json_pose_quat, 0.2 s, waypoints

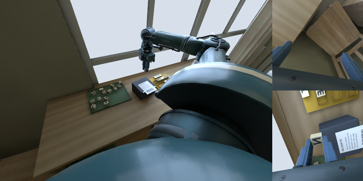R 408 -542 917, 0 0 -100, -93 37 0, 23. L 549 172 1050, 0 0 -100, 0 100 0, 110. Base. Head -50 45. Camera 82 -62 1291, 46 -54 -71, -76 -65 0
{"right": {"position": [0.408, -0.542, 0.917], "rotation": [0.000, 0.563, -0.826, 0.000], "gripper": 0.023}, "left": {"position": [0.549, 0.172, 1.050], "rotation": [0.000, 0.000, -1.000, 0.001], "gripper": 0.110}, "base": [0.000, 0.000, 0.000], "head": [-0.866, 0.785]}

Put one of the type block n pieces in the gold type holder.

{"right": {"position": [0.368, -0.582, 0.895], "rotation": [0.000, 0.571, -0.821, 0.000], "gripper": 0.000}}
